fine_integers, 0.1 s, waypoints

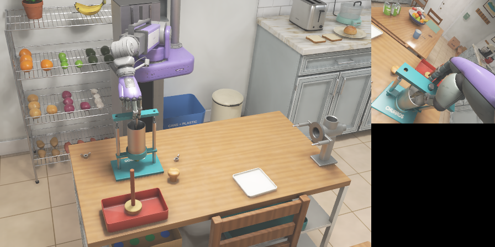R 631 -306 263, 2 1 -100, 99 -13 2, 26, tips 15 25 122, 23 66 123, 6 66 123, -8 29 67, -17 31 59. Base. Camera 1796 -728 1039, -73 40 -55, 45 89 5
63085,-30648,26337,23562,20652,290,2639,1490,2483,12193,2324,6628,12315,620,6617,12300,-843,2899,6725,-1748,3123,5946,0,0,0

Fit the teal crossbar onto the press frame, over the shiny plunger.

63068,-30666,26430,23558,20651,275,1248,1585,3223,12022,2356,6449,12207,568,6157,12105,-836,2884,6686,-1642,3098,6067,55,-12,4
